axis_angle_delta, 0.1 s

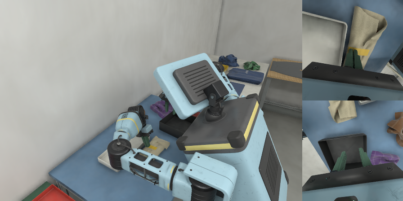R 432 -214 152, 0 1 -100, 100 0 0, 40. L 464 -4 29, -34 1 -94, -94 0 34, 2. Base. Camera -28 707 821, 47 -72 -50, -84 -54 -1

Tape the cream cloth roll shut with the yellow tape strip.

right position: 0.0 0.0 0.0
left position: -0.1 0.0 0.0; rotation: 0.38 -0.93 0.04 0.1; gripper: 0.6
base: 0.0 0.0 0.0
